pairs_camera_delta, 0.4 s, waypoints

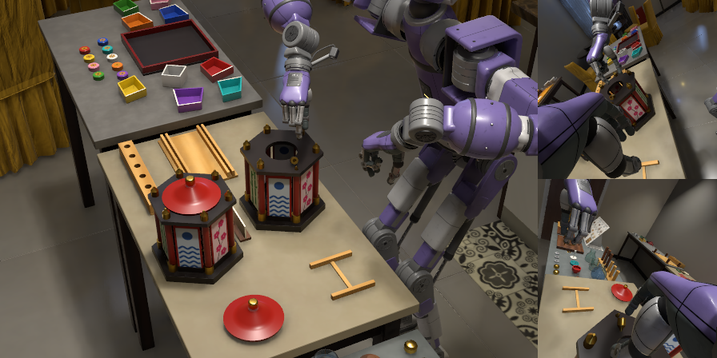R 79 -118 1881, 8 91 42, -27 42 -87, 31, tips 15 13 125, 15 74 126, 6 44 74, -10 40 66. L 247 -11 1713, 2 79 61, 69 44 -58, 31, tips 15 -24 125, 24 -70 125, 6 -70 126, -10 -41 66. Base. Camera 1270, -2 -79 -61

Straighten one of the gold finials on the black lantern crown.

R: position x=-6 y=+6 z=-8 rotation rx=-8.9 ry=+15.6 rz=+3.1 grip=-10 thumb thumb_x=+0 thumb_y=+7 thumb_z=+0 index index_x=+0 index_y=-10 index_z=-1 middle middle_x=+0 middle_y=+0 middle_z=-1 ring ring_x=+0 ring_y=+0 ring_z=+0 | L: position x=+0 y=+0 z=+0 grip=+1 thumb thumb_x=+0 thumb_y=+1 thumb_z=+0 ring ring_x=+0 ring_y=+0 ring_z=+0 | base forward=+0 left=+0 turn_left=+0.0
